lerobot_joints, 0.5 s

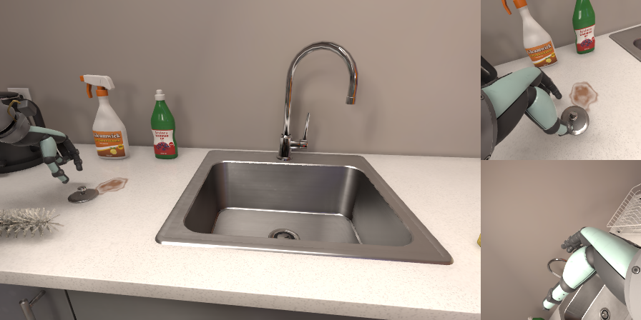R joints 111 63 -33 126 -110 92 -43, 398 -249 1374, 71 71 -3, 71 -71 -1, 96, tips 15 -12 123, 21 106 124, 4 106 125, -13 107 122. L joints 122 58 -123 64 115 -53 15, 668 475 978, 5 -30 -95, -98 -18 1, 33, tips 15 -14 124, 15 -79 125, 6 -44 75, -10 -40 66. Torso joints 260. Camera 139 10 1243, 92 10 -38, 11 -99 0
{"right_j1.pos": 110.6, "right_j2.pos": 62.7, "right_j3.pos": -33.3, "right_j4.pos": 126.4, "right_j5.pos": -110.4, "right_j6.pos": 91.8, "right_j7.pos": -43.0, "right_grip.pos": 100, "right_thumb_x.pos": 14.9, "right_thumb_y.pos": -12.0, "right_thumb_z.pos": 123.1, "right_index_x.pos": 21.1, "right_index_y.pos": 105.6, "right_index_z.pos": 124.2, "right_middle_x.pos": 3.9, "right_middle_y.pos": 106.3, "right_middle_z.pos": 125.3, "right_ring_x.pos": -12.6, "right_ring_y.pos": 106.7, "right_ring_z.pos": 121.6, "left_j1.pos": 121.7, "left_j2.pos": 58.1, "left_j3.pos": -122.6, "left_j4.pos": 63.8, "left_j5.pos": 115.2, "left_j6.pos": -52.6, "left_j7.pos": 15.0, "left_grip.pos": 34, "left_thumb_x.pos": 15.2, "left_thumb_y.pos": -13.6, "left_thumb_z.pos": 124.2, "left_index_x.pos": 15.1, "left_index_y.pos": -79.3, "left_index_z.pos": 125.2, "left_middle_x.pos": 5.9, "left_middle_y.pos": -43.9, "left_middle_z.pos": 74.7, "left_ring_x.pos": -10.0, "left_ring_y.pos": -40.3, "left_ring_z.pos": 66.2, "t1.pos": 260.4}

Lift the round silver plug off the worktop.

{"right_j1.pos": 110.7, "right_j2.pos": 62.7, "right_j3.pos": -33.3, "right_j4.pos": 126.4, "right_j5.pos": -110.4, "right_j6.pos": 91.9, "right_j7.pos": -43.0, "right_grip.pos": 100, "right_thumb_x.pos": 14.9, "right_thumb_y.pos": -12.0, "right_thumb_z.pos": 123.1, "right_index_x.pos": 21.1, "right_index_y.pos": 105.6, "right_index_z.pos": 124.3, "right_middle_x.pos": 3.9, "right_middle_y.pos": 106.3, "right_middle_z.pos": 125.3, "right_ring_x.pos": -12.6, "right_ring_y.pos": 106.7, "right_ring_z.pos": 121.6, "left_j1.pos": 116.5, "left_j2.pos": 58.8, "left_j3.pos": -120.9, "left_j4.pos": 65.8, "left_j5.pos": 115.4, "left_j6.pos": -48.5, "left_j7.pos": 12.8, "left_grip.pos": 24, "left_thumb_x.pos": 15.2, "left_thumb_y.pos": -20.2, "left_thumb_z.pos": 124.2, "left_index_x.pos": 15.2, "left_index_y.pos": -71.8, "left_index_z.pos": 125.2, "left_middle_x.pos": 5.9, "left_middle_y.pos": -44.0, "left_middle_z.pos": 74.7, "left_ring_x.pos": -9.8, "left_ring_y.pos": -40.3, "left_ring_z.pos": 66.8, "t1.pos": 260.4}
